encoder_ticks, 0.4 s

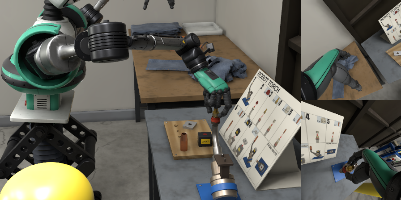R joints 127 50 -124 107 69 -82 102, 538 -272 253, -1 0 -100, 69 -72 -1, 27, tips 15 25 124, 24 67 125, 6 67 125, -10 40 62, -22 40 56. L joints 66 74 -12 107 79 -105 20, 433 401 463, 0 0 -100, -100 0 0, 96, tips 15 12 123, 21 -106 124, 4 -106 125, -13 -107 122, -28 -104 102. Torso joints 269. Base. Camera 243 -1446 777, 7 92 -38, 100 -9 -2
3488,2616,635,3261,2837,1114,3211,27,15,25,124,24,67,125,6,67,125,-10,40,62,-22,40,56,2794,2886,1907,3262,2943,856,2280,96,15,12,123,21,-106,124,4,-106,125,-13,-107,122,-28,-104,102,269,0,0,2048

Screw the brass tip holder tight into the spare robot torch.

3477,2807,667,3295,2908,1433,2532,26,15,25,124,24,67,126,6,67,125,-10,41,65,-21,39,59,2794,2886,1907,3262,2942,856,2279,96,15,12,123,21,-106,124,4,-106,125,-13,-107,122,-28,-104,102,269,0,0,2048
